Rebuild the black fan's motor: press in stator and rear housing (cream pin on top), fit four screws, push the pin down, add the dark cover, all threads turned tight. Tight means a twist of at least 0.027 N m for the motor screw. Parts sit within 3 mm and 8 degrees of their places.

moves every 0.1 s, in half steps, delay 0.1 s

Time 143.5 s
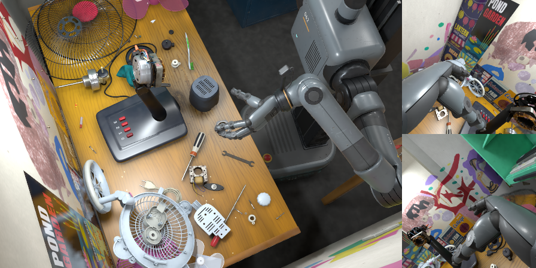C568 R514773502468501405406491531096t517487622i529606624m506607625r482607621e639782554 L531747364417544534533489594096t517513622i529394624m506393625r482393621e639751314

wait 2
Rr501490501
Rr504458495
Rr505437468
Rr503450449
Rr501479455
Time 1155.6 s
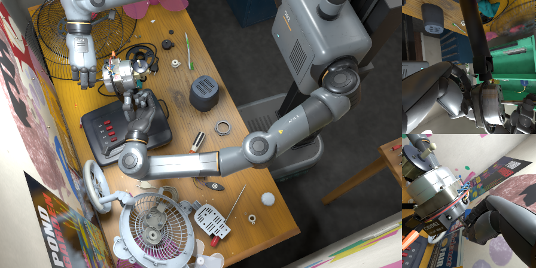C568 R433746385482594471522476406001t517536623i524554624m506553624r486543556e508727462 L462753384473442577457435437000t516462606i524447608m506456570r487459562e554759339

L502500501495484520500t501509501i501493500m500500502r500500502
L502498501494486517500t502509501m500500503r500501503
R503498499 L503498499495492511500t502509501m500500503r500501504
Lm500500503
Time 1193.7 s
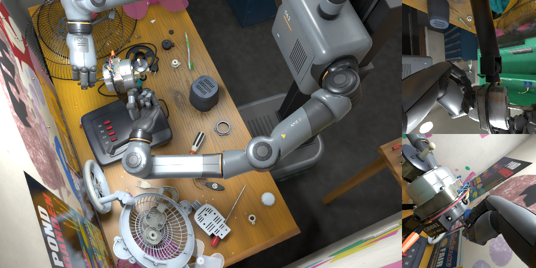C568 R433746385482594471523475406001t517536623i524553624m506553624r486543556e508728462 L466753385471443577447443438000t517461607i524450609m506456565r487458558e555761339

hold
Lm500500502r500501502
hold
hold
L498500499m500500501
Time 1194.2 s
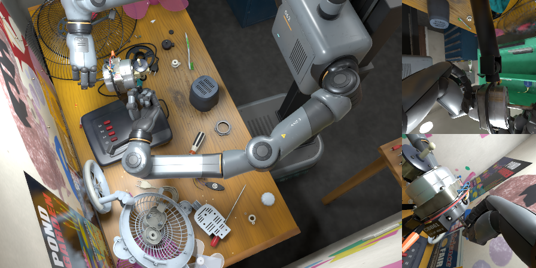C568 R433746385482594471523475406001t517536623i524553624m506553624r486543556e508728462 L466753385471443577447443438000t517461607i524450609m506456568r487459561e555761339

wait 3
L499500497
hold
L499500497
L499500497
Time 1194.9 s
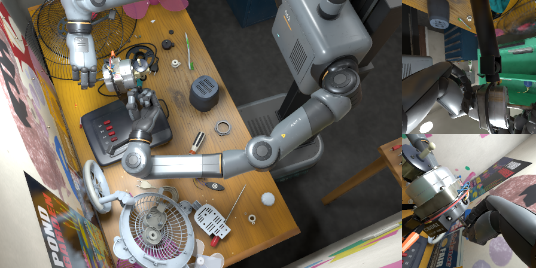C568 R433746385482594471523475406001t517536623i524553624m506553624r486543556e508728462 L466753385471443577447443438000t517461607i524450609m506456569r487459561e555761339

hold
L499500497
L498502496
hold
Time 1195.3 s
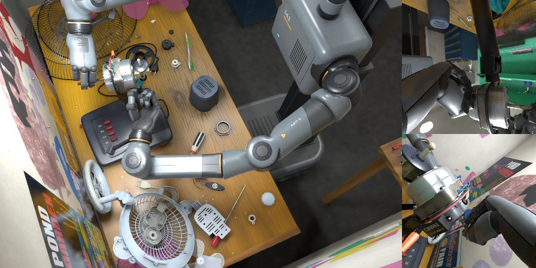C568 R433746385482594471523475406001t517536623i524553624m506553624r486543556e508728462 L466753385471443577447443438000t517461607i524450609m506456569r487459561e555761339

hold
L498500496
hold
hold
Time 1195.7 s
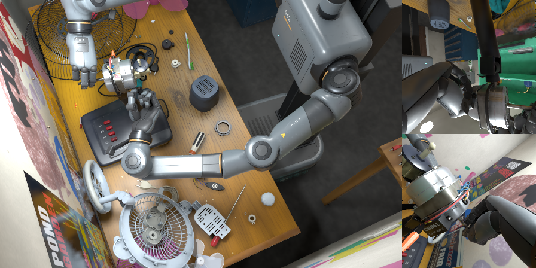C568 R433746386482594471522475406001t517536623i524553624m506553624r486543556e508728462 L465753384471443577447443438000t517461607i524450609m506456569r487459561e555761339

hold
hold
L501498503m500500498r500499499
Lr500499498
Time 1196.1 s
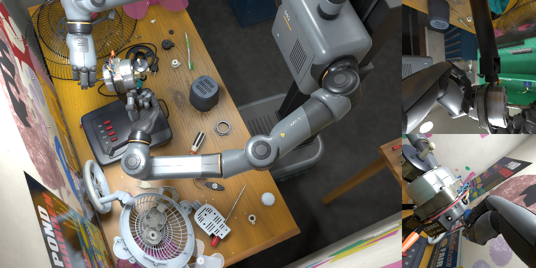C568 R433746385482594471523475406001t517536623i524553624m506553624r486543556e508728462 L465754384471443577447443438000t517461607i524450609m506456569r487459561e555761339

L501498503m500500497
L499498502
L501498503
hold
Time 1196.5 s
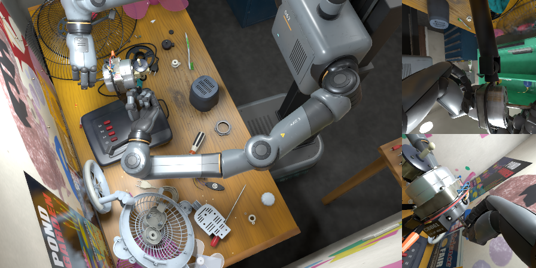C568 R433746385482594471523475406001t517536623i524553624m506553624r486543556e508728462 L465753385471443577447443438000t517461607i524450609m506456566r487458559e555761339

L504500500
hold
hold
hold
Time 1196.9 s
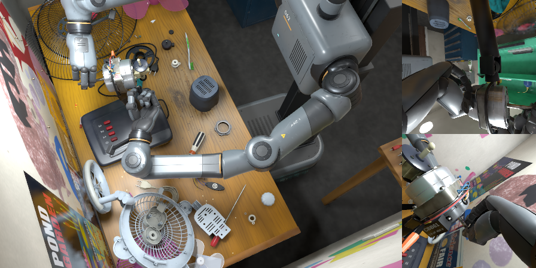C568 R433746385482594471523475406001t517536623i524553624m506553624r486543556e508728462 L466753385471443577447443438000t517461607i524450609m506456565r487458559e555761339

hold
L501502503
hold
L501502503
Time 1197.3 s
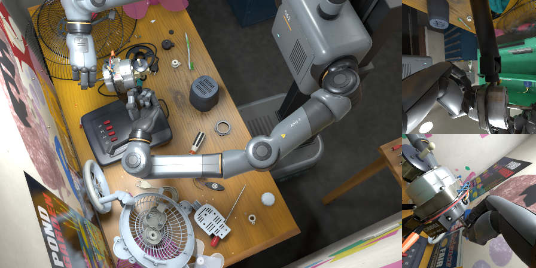C568 R433746385482594471523475406001t517536623i524553624m506553624r486543556e508728462 L466754385471443577447443438000t517461607i524450609m506456565r487458559e555761339

hold
hold
hold
L501498498
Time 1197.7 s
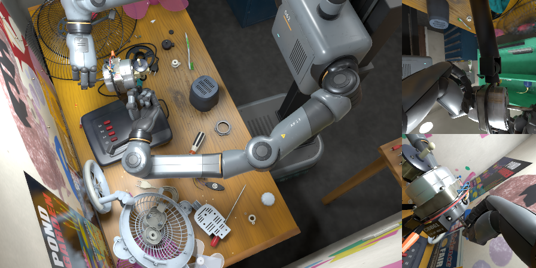C568 R433746385482594471523475406001t517536623i524553624m506553624r486543556e508728462 L466754385471443577447443438000t517461607i524450609m506456565r487458559e555761339

hold
L505496499
L509498501
R500498500497502498500 L512500500
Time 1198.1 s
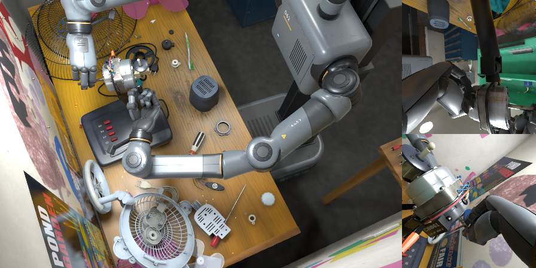C568 R433746385482594471523475406001t517536623i524553624m506553624r486543556e508728462 L466753385471443577447443438000t517461607i524450609m506456565r487458559e556761338

R500500500492502498500 L513502501
R501500503483502497500 L513502501
R500500504475502494500 L513502501
R499500506467504492500
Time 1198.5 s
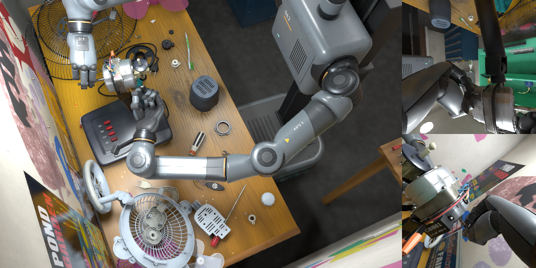C568 R433746385484591461521464409001t517536623i524553624m506554624r486543556e505734470 L469754386471443577447443438000t517461607i524450609m506456565r487458559e559762335

R500500507460506492500 L504500500
R500500507456506492500
R500500507455504489500
R500502507455504489500
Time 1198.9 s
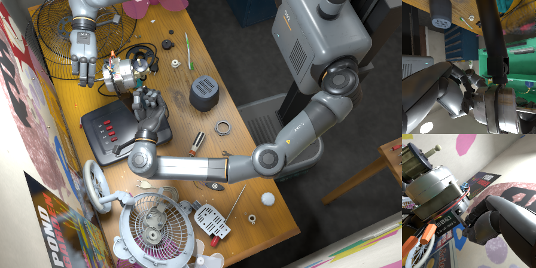C568 R433746386487575435515437424001t517536623i524553624m506553624r486543556e503749482 L469754386471443577447443438000t517461607i524450609m506456565r487458559e560762334

R501502505454506491500e508568529
R501502505454506491500
R500502507454504491500
R501502505454504491500
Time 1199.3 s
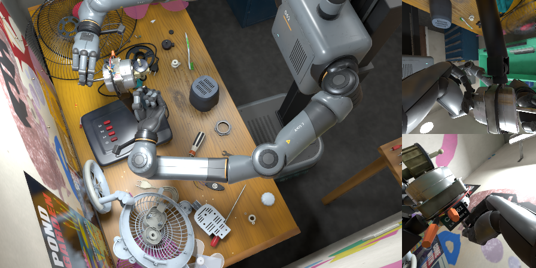C568 R432747386488550414508414449001t517536623i524553624m506553624r486543556e506764486 L470754386471443577447443438000t517461607i524450609m506456565r487458559e560762334

R501502505454504491500
R501502505454504491500
R501502505455504489500
R502502504459504491500t503530487e524540472
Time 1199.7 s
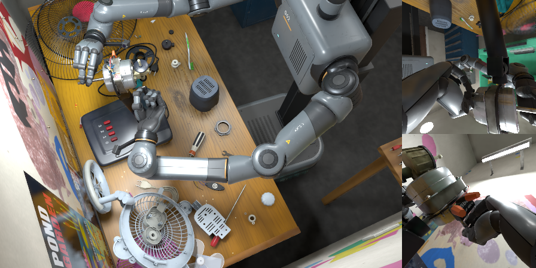C568 R432747387487519403501402480001t517536623i524553624m506553624r486543556e511777481 L470754385471443577447443438000t517461607i524450609m506456565r487458559e560762334

R502502504463504492500
R501502503471504494500
R502502501479502496500
R502500501489500498500
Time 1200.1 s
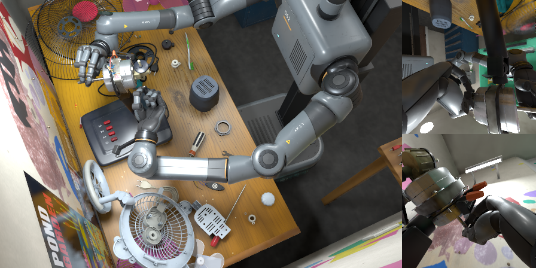C568 R432747387484497401497400503001t517536623i524553624m506553623r486543556e515783475 L470754385471443577447443438000t517461607i524450609m506456565r487458559e560762334

hold
Rt504531485
hold
hold
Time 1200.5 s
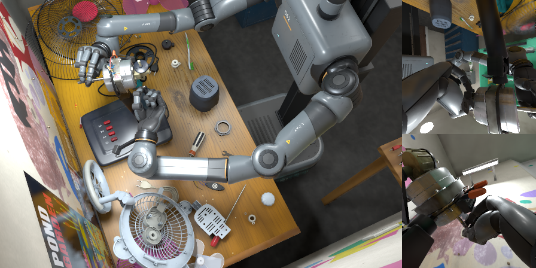C568 R432747387484496401496400504001t517536623i524553624m506553623r486543556e515783474 L470754385471443577447443438000t517461607i524450609m506456565r487458559e559762334

L496496500501506503500
L492492498501510503500
L491494499499508502500
L493496500
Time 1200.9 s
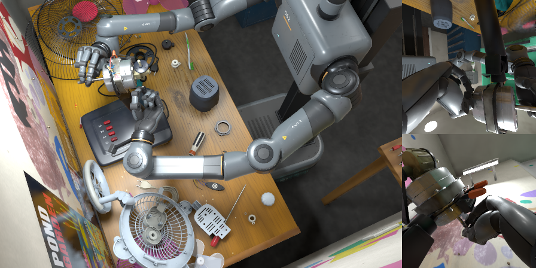C568 R432747387484496401496400504001t517536623i524553624m506553624r486543556e515783474 L468753385476443578445442440000t517461607i524450609m506456565r487458559e555761339

hold
L500500500
hold
hold
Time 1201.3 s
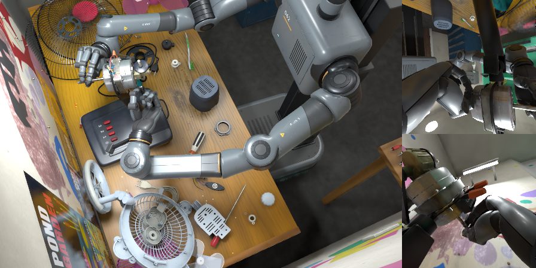C568 R432747387484496401496400504001t517536623i524553624m506553624r486543556e515783474 L468753385476443578445442440000t517461607i524450609m506456565r487458559e554761340

L500500500
L499502497
L499502497
L499502497
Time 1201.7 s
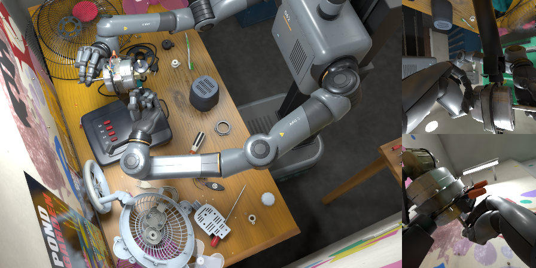C568 R433747387484497401496400504001t517536623i524553624m506553624r486543556e515783474 L467754384476443578445442440000t517461607i524450609m506456565r487458559e554761340

L498500499
hold
hold
hold
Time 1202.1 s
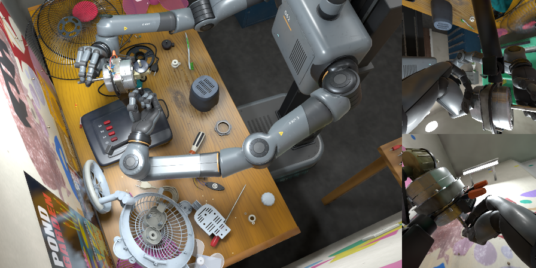C568 R433747387484497401496400504001t517536623i524553624m506553624r486543556e515783474 L467754384476443578445442440000t517461607i524450609m506456565r487458559e553761341

L501500503498492511500
L501502505496482521500
L500506507494480525500
L500506507494480525500r500500499
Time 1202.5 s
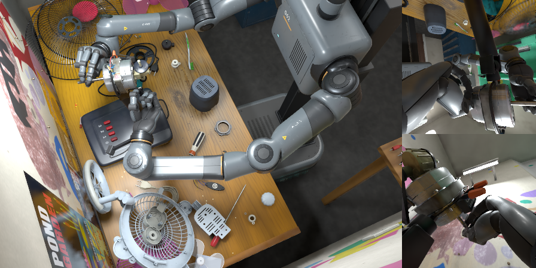C568 R433747387484497401496400504001t517536623i524553624m506553624r486543556e515783474 L467754385476441577458434437000t517461607i524450609m506456565r487458559e558762336

L499504506495484520500
L500502504495488516500
L498502503
L499500502499498502500
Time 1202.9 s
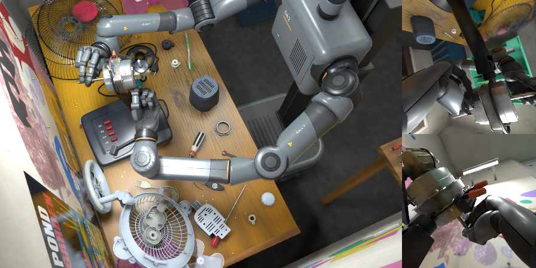C568 R433747387484497401496400504001t517536623i524553624m506553623r486543556e515783474 L466755386476441577472429436000t517461607i524450609m506456565r487458558e561764333

hold
hold
hold
L500500500499500502500
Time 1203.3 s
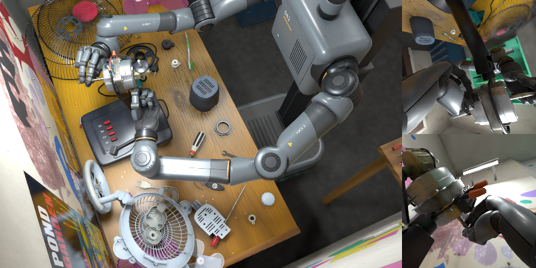C568 R433747387484497401496400504001t517536623i524553624m506553624r486543556e515783474 L466755386475441577472428436000t517461607i524450609m506456565r487458558e561764333

L498498499496500502500
hold
L498498499
L497498498
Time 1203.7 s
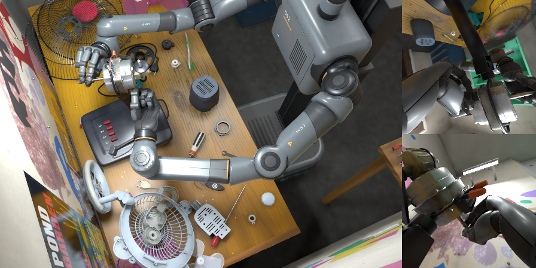C568 R433747387484497401496400504001t517536623i524553624m506553624r486543556e515783474 L466755386476442578473427437000t517461607i524450609m506456565r487458558e561763333

L497496498501502498500
L497496498501504494500
L497496498503508488500m500500501r500500501
L498494496506512483500
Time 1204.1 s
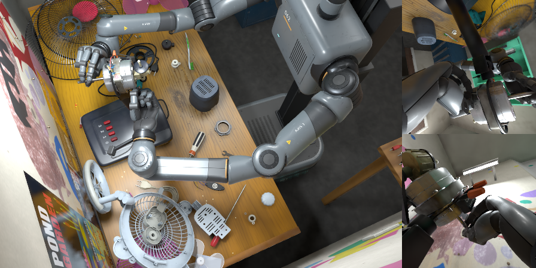C568 R433747387484497401496400504001t516536623i524553624m506553623r486543556e515783474 L465755385476442578467429437000t517461607i524450609m506456566r487458558e559762335

L498494496505516480500m500500502r500500502
L498494496505516480500
L498494496504514482500m500500502r500501502
L498496496505512484500
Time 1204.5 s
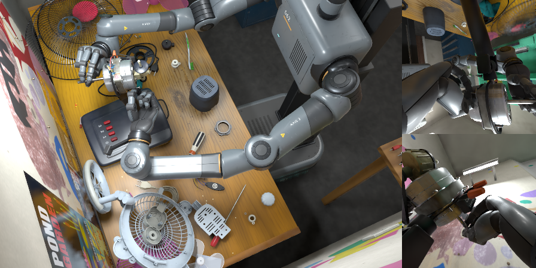C568 R433747387484496401496400504001t516536623i524553624m506553623r486543556e515783474 L465754384476443578451438439000t517461607i524450609m506456568r487458560e553761341

L497498498503508488500
L497500501501504494500
hold
hold
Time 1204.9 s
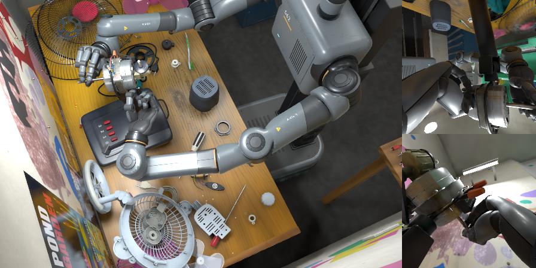C568 R433747387484496401496400504001t516536623i524553624m506553623r486543556e515783474 L465753384476443579445441441000t517461607i524450609m506456568r487459561e551760345

hold
L500498500
L503498502
L505502503498496503500
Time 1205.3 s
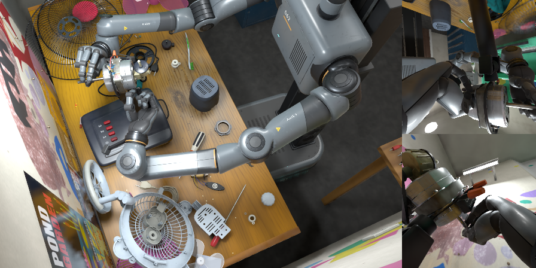C568 R432747387484496401497400504001t517536623i524553624m506553623r486543556e515783474 L465753384476443579445441440000t517461607i524450609m506456568r487459561e551760344

L505504503497492512500
L505504503496486518500m500500499r500499499e528500461
L502506504493482524500m500500498r500499498
L501506503493482526500
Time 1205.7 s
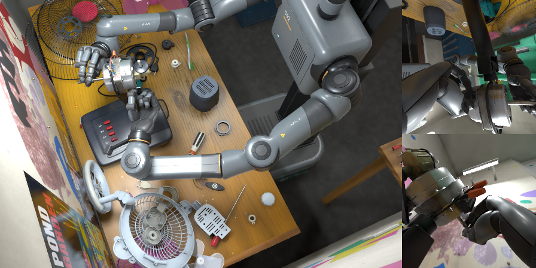C568 R433747387484496401496400504001t517536623i524553624m506553623r486543556e515783474 L466754385476443578459433438000t517461607i524450609m506456568r487458560e557760337

L500504504494482525500m500500498r500500498
L500502504496488514500
Rm500485492
hold
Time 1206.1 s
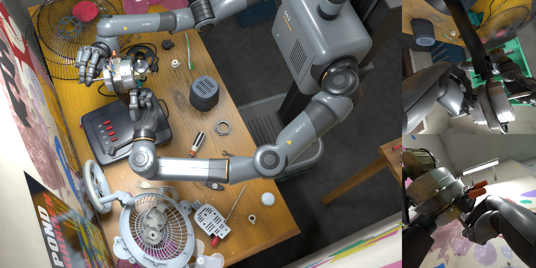C568 R433747387484497401496400504001t517536623i524553624m506553624r486543556e515783474 L465755385476442578473427437000t517461607i524450609m506456566r487458558e560762333

hold
hold
L500498500
hold
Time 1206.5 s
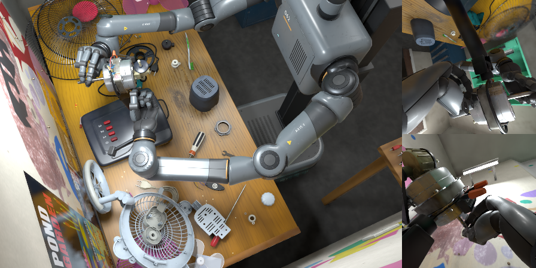C568 R433747387484497401496400504001t517536623i524553624m506553624r486543556e515783474 L465755385476442578472427437000t517461607i524450609m506456566r487458558e560762333

hold
L502498501
hold
hold
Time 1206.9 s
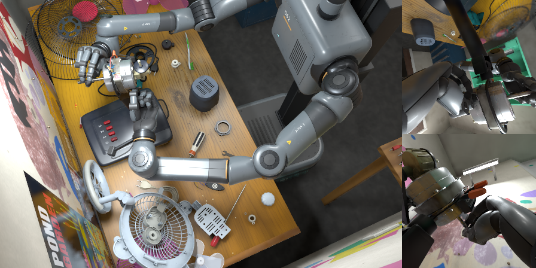C568 R433747387484497401496400504001t517536623i524553624m506553624r486543556e515783474 L465755385476442578472427437000t517461607i524450609m506456566r487458558e560762333

hold
hold
hold
L499498502
hold
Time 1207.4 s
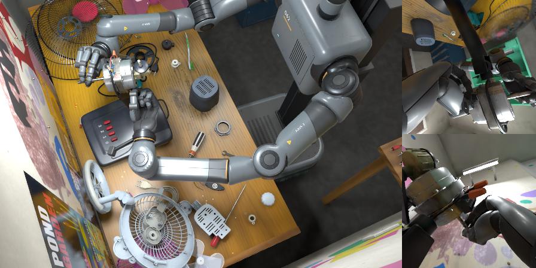C568 R433747387484497401496400504001t517536623i524553624m506553624r486543556e515783474 L465755385476442578472427437000t517461607i524450609m506456566r487458558e560762334

L497498501
L498498499
L498498499
L497498501
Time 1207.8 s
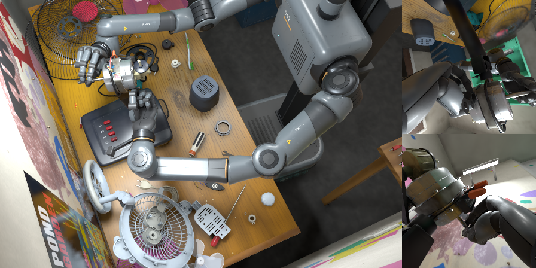C568 R433747387484497401496400504001t517536623i524553624m506553624r486543556e515783474 L465755385476442578472427437000t517461607i524450609m506456566r487458558e559761334

hold
hold
hold
L503498499501504494500
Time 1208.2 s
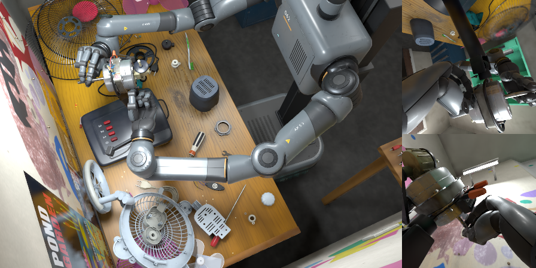C568 R433747387484497401496400504001t517536623i524553624m506553624r486543556e515783474 L464754385476442578472427437000t517461607i524450609m506456566r487458558e559761334

L501498498505510489500
L501496498504512486500
L500496500503514483500
L499494497504514482500
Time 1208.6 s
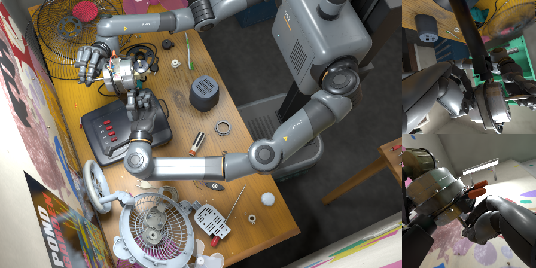C568 R433747387484497401496400504001t517536623i524553624m506553624r486543556e515783474 L464754384476442578462432438000t517461607i524450609m506456566r487458558e555760339

L498498499504514482500
L498496499505512484500
L498498499504510486500
L498498499502506492500
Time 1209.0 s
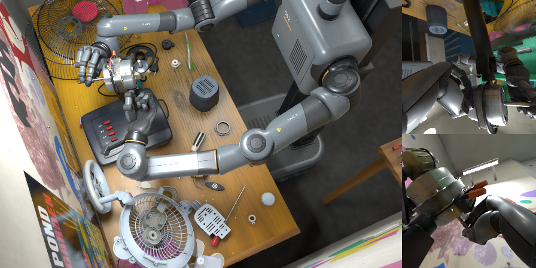C568 R433747387484496401496400504001t517536623i524553624m506553624r486543556e515783474 L464754384476443578447440440000t517461607i524450609m506456566r487458558e550759347

hold
hold
hold
L499498502
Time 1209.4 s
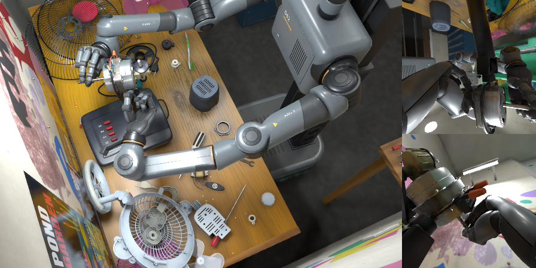C568 R433747387484497401496400504001t517536623i524553624m506553624r486543556e515783474 L463754384476443579445441441000t517461607i524450609m506456566r487458558e549759348

L497498501
L496498502
hold
L497500501
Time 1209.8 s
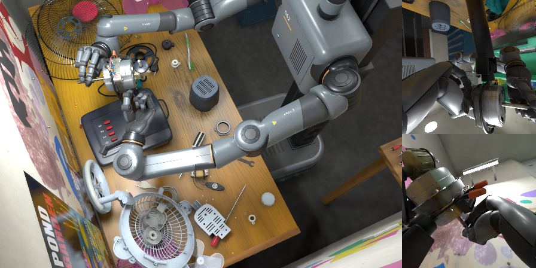C568 R433747387484497401496400504001t517536623i524553624m506553624r486543556e515783474 L463753384476443579445441441000t517461607i524450609m506456566r487458558e548759350

hold
hold
Lm500500501r500500501
Lt502498499i500503497
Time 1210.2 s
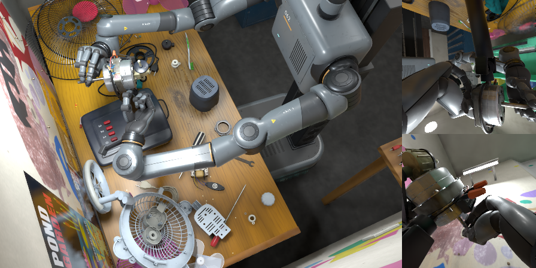C568 R433747387484497401496400504001t516536623i524553624m506553624r486543556e515783474 L463753384476443579445441441000t516461607i524450609m506456566r487458558e547759351

L501500503499498502500t501499500i500501499
L501500503499496506500t500501500i500499500m500500499r500500499
L501502503497492512500t500502500m500500499r500500499
L500502504495488516500t500503500i500498500
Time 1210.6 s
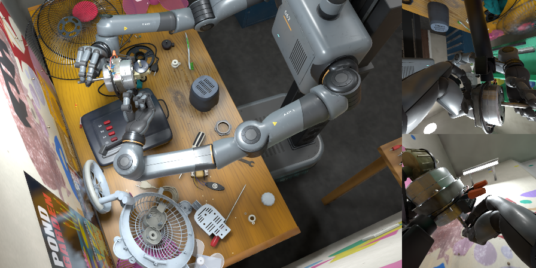C568 R433747387484497401496400504001t517536623i524553624m506553624r486543556e515783474 L463754384476443578448439440000t516461607i524449609m506456566r487458558e549759347

L501500503495484520500t500503500i500497500
L501500503494484522500t501507500i501492500m500500502r500500501
L501502503495486520500t502509501i501490500m500500505r500501505
L501502503496488518500t502509501i501494500m500500506r500501505
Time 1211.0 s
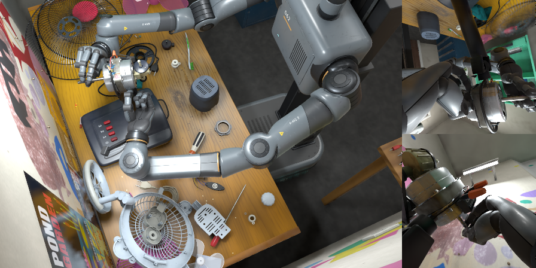C568 R433747387484497401496400504001t517536623i524553624m506553624r486543556e515783474 L462754385476442578465430438000t516466607i525443609m506456567r487458559e555761339

L500500500498492511500t502507501m500500506r500501505
Lm500500504r500500504
Lr500500503
Lt501500500m500500501
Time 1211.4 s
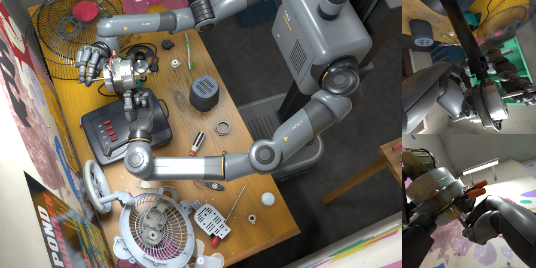C568 R433747387484497401496400504001t517536623i524553624m506553624r486543556e515783474 L463754385476441577472428437009t517473607i525439609m506456574r487460565e557761337

Lm500500501
Lt501499500i500501500
Lt501499501
Lt501498501
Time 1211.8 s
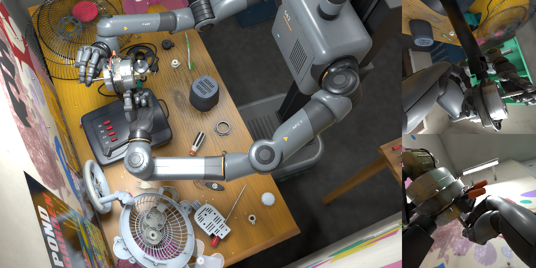C568 R433747387484497401496400504001t517536623i524553624m506553624r486543556e515783474 L462754384476441577472428437008t517473607i525439609m506456575r487459566e557761337

hold
Lt501498500
L503502499t500497500i500499500
Rt505531485m500486493 L508518486
